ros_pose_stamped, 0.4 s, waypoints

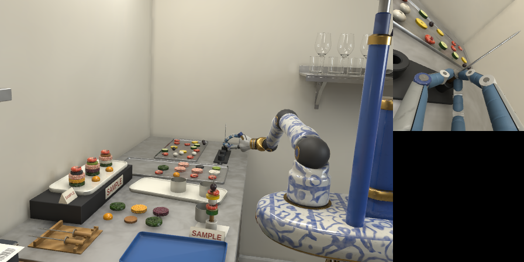R 408 -690 57, 92 -37 -12, -32 -90 30, 7, tips 0 -18 147, 8 4 146, -8 3 145. Base. Camera 247 1217 498, 17 -97 -20, -98 -18 4
pose: {position: {x: 0.4084, y: -0.6901, z: 0.0569}, orientation: {x: 0.748, y: -0.026, z: 0.624, w: 0.223}}
gripper: {position: 0.0074}
thumb: {thumb_x: 0.0000, thumb_y: -0.0177, thumb_z: 0.1465}
index: {index_x: 0.0082, index_y: 0.0040, index_z: 0.1457}
middle: {middle_x: -0.0076, middle_y: 0.0033, middle_z: 0.1453}
base: {forward: 0.0000, left: 0.0000, turn_left: 0.000}

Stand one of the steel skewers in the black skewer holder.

pose: {position: {x: 0.4083, y: -0.6901, z: 0.0571}, orientation: {x: 0.748, y: -0.026, z: 0.624, w: 0.223}}
gripper: {position: 0.0113}
thumb: {thumb_x: 0.0000, thumb_y: -0.0192, thumb_z: 0.1467}
index: {index_x: 0.0103, index_y: 0.0055, index_z: 0.1456}
middle: {middle_x: -0.0088, middle_y: 0.0040, middle_z: 0.1455}
base: {forward: 0.0000, left: -0.0002, turn_left: 0.000}
